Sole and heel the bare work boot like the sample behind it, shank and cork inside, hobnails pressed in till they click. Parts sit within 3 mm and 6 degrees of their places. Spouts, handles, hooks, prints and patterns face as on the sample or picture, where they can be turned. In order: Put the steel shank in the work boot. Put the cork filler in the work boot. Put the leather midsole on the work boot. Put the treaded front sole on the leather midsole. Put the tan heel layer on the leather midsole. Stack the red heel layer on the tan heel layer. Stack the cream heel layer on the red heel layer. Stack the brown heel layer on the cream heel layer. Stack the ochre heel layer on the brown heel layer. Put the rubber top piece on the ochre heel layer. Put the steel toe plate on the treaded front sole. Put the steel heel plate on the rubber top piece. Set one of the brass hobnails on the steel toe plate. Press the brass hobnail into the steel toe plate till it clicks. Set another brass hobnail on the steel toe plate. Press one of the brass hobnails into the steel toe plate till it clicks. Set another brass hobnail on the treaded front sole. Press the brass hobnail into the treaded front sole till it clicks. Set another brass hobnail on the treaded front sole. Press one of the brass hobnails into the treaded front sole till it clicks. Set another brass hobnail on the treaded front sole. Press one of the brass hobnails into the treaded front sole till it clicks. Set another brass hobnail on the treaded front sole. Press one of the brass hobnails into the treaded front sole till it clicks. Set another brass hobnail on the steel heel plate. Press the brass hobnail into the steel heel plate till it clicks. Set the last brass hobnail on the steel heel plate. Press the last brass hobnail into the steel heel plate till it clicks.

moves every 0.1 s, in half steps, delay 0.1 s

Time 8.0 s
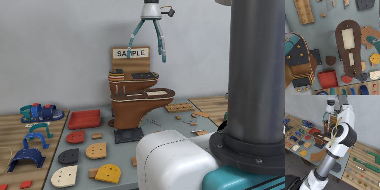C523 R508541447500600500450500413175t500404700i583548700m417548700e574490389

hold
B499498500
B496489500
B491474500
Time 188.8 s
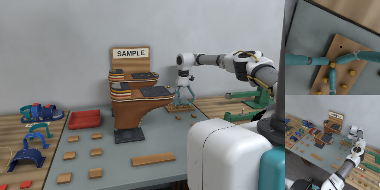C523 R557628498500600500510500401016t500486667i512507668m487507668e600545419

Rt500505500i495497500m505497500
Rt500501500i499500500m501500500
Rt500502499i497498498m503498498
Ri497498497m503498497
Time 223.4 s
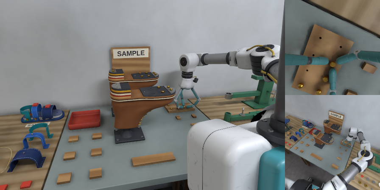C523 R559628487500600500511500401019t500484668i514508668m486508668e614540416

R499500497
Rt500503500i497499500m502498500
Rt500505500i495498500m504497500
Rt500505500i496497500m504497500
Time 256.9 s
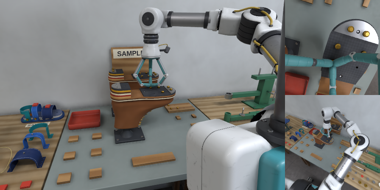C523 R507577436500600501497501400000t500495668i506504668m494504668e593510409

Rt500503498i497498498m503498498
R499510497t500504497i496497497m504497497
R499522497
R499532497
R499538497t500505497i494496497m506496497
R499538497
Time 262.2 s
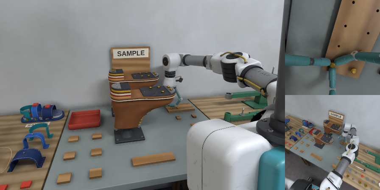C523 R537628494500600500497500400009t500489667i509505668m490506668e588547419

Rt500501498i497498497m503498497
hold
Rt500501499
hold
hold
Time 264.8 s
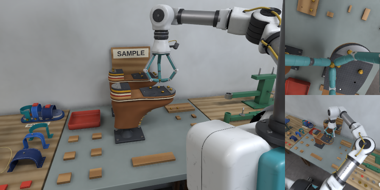C523 R517573440500600501499501400008t500489667i509505667m490505667e600509409

R467508405
R478518434
R485520459
R493516480
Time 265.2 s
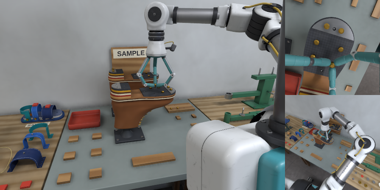C523 R511574424500600500498500400008t500489667i509505667m490505667e599507408

hold
hold
hold
Rt500502499i497500499m502499499
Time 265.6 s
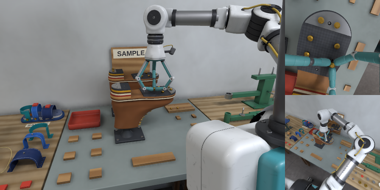C523 R511576421500600500498500400008t500489667i509505667m490505667e599508408

hold
hold
Ri498499499
hold
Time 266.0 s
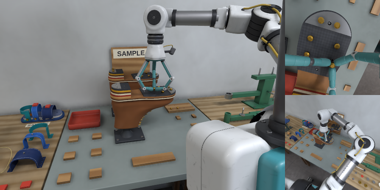C523 R511576421500600500498500400009t500489667i509506667m490505667e599508408

hold
R496504498503502499500
R496510498
R496512498
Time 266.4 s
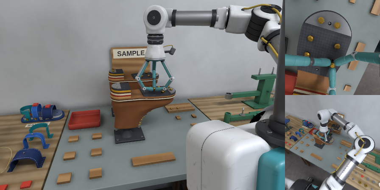C523 R511576422500600500497500400009t500489667i509505667m490505667e599508408

R498512499
R499508497
R499508497
R499506497
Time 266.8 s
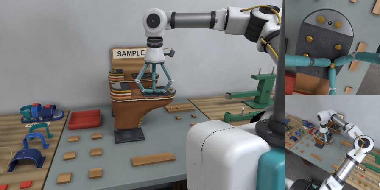C523 R510579422500600501497501400009t500489667i509505667m490505667e598508408

R499506497
hold
hold
hold
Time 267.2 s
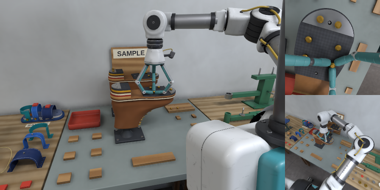C523 R511580422500600501497501400009t500490666i509506667m490505667e598509409

hold
Rt500501500i499499500m501500500
Rt500499500i501500500m499500500
Rt500498500i501501500m499501500
Rt500498500i502501500m498501500
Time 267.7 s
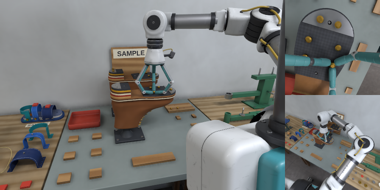C523 R511580422500600501497501400010t500489667i510506668m490506668e599509409

Rt500497500i502502500m498501500
Rt500498500m498501500
hold
hold
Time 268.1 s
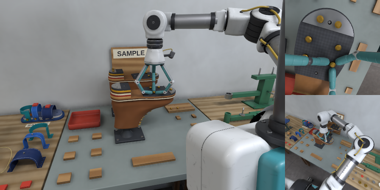C523 R510580422500600501497501400016t500486667i512508668m487507667e598509409

R499488497
R499480497t500502501i498498500m503499500
R499478497t500504501i496497500m504498500
Rt500504501i496497500m504498500
Rt500505500i496497500m504498500
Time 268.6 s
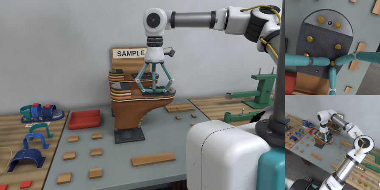C523 R511578422500600501497501400011t500488667i510506668m489506667e598508408

Rt500505500i496497500m504498500
Rt500505500i496498500m504497500
R499500497t500505500i496498500m504497500
R499510497t500502499i498499499m502499499
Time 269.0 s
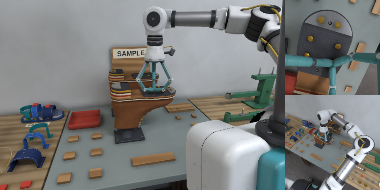C523 R511577422500600501497501400000t500494668i505503668m494504668e598508408

R499522497t500504497i495497497m504498497e505508504
R499532497t500505496i493496496m506496496e504512506
R499540497e501514507
R499538497
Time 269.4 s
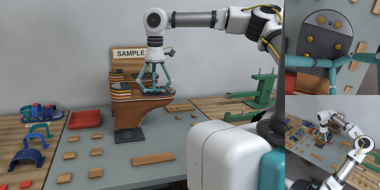C523 R511578422500600501497501400000t500495667i505503666m494503666e599508408

R498538499
hold
hold
R499520497
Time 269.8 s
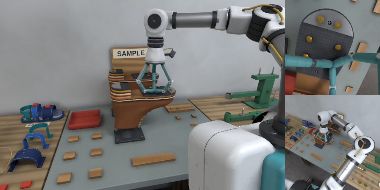C523 R510579422499600501497501400000t500495665i505503664m494503665e599508408

R500504500i494497500m506497500
R502488505t500501501i497499501m502498501
R506474518t500494502i504502502m496502502
R515468541t500489501i508504501m492504501
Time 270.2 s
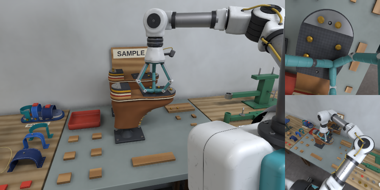C523 R511578422500600500497500400000t500495666i505503666m494504666e598508408

R524468565t500491501i508505501
R535482591
R542500609
R545520617i501500500
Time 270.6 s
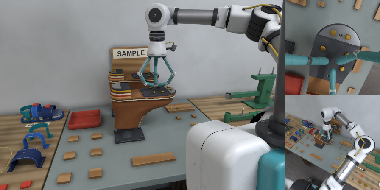C523 R514574432500600500497500400018t500484667i513508667m487508667e600508408

R549538614
R548560606
R549576595e513548521
R548590586e511554520
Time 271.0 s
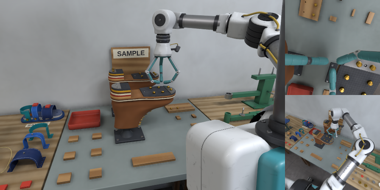C523 R522579452500600500497500400019t500484668i514508668m486508667e601514411

R546598581e507552518
R545602578
R544604575
R541604572
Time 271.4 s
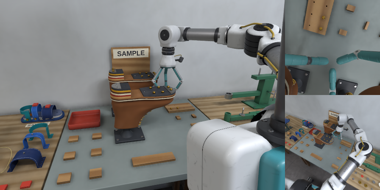C523 R530595466500600500497500400019t500484668i514508668m486508667e603523414

R541602567
R534598558
R528588547
R519570528
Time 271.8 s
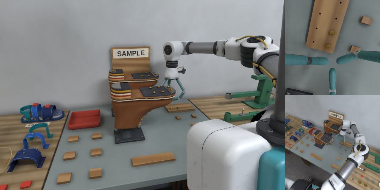C523 R537613479500600500497500400019t500484668i514508668m486508667e602533417

R509550515
R503528503
R500512500
hold
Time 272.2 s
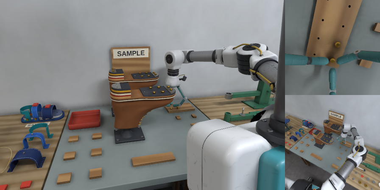C523 R540623483500600500497500400019t500484668i514508668m486508667e601539418

hold
hold
R500510496
R498520495
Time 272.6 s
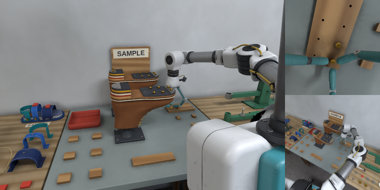C523 R540624483500600501497501400019t500484668i514508668m486508667e601539418

R498524495
R499518497
R499508497499498502500
R499504497
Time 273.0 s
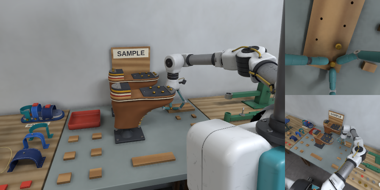C523 R539628483500600500497500400019t500484668i514508668m486508667e601541418

hold
hold
hold
Rt500505500i496498500m504498500
hold
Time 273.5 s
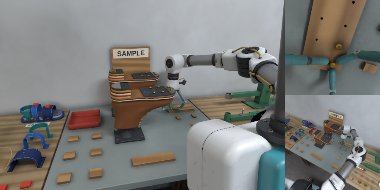C523 R539628483500600500498500400018t500485667i514508668m487508667e602542418

Rt500505500i496498500m504498500
Rt500504500i496497500m504497500
Rt500500501i499499499m501499500
Rt500501499i497498498m502498498
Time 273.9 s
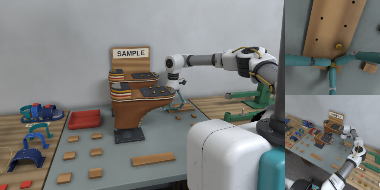C523 R539628483500600500498500400009t500490667i510506668m491506668e602542418

hold
Ri497499498m502499498
hold
hold
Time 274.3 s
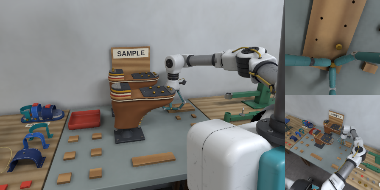C523 R539629482500600500498500400009t500490667i510506667m490505667e602542418

R499490497
R499482497
R498470495
R495460491500502500500
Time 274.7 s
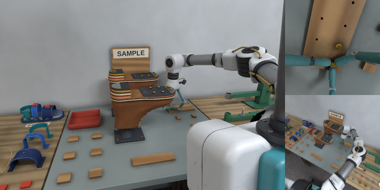C523 R539627483500600500498500400009t500490667i510506667m490505667e602541418

R488446482
R482432471501504498500
R470414454501506498500
R462400442500508500500
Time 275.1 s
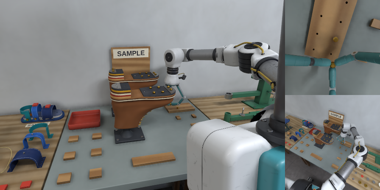C523 R537619480500600500496500400009t500490667i510506667m490505667e602537418

R453392432500510500500e495440487
R446388427498510499500
R441388425498508499500
R434390426498506499500
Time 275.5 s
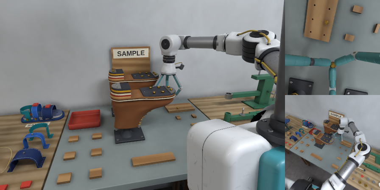C523 R530601469500600500491500400009t500490667i510506667m490505667e602527415

R426398429
R414404431500500500500
R406414429500496500500i499498499
R400420429500494500500
